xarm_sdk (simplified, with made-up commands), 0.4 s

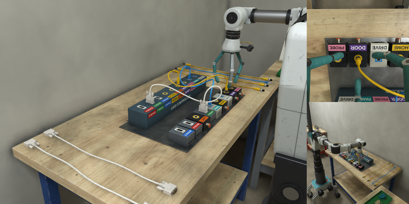R 390 -565 93, 0 0 -100, 50 87 0, 77, tips 0 -45 200, 39 22 199, -39 22 200. Base. Camera -22 609 532, 53 -74 -41, -82 -58 0
arm.set_servo_cartesian([389.6, -565.5, 92.8, -179.8, 0.1, 150.2])
arm.set_gripper_position(372)
arm.move_thumb(0.0, -44.9, 200.0)
arm.move_index(38.7, 22.2, 199.5)
arm.move_middle(-38.6, 22.2, 199.7)
base.move(0.0, 0.0, 0.0)

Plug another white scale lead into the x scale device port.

arm.set_servo_cartesian([390.0, -565.9, 102.3, -179.8, 0.1, 150.2])
arm.set_gripper_position(388)
arm.move_thumb(0.0, -45.3, 200.0)
arm.move_index(39.6, 22.7, 199.5)
arm.move_middle(-40.4, 23.4, 199.7)
base.move(0.1, 0.0, 0.0)
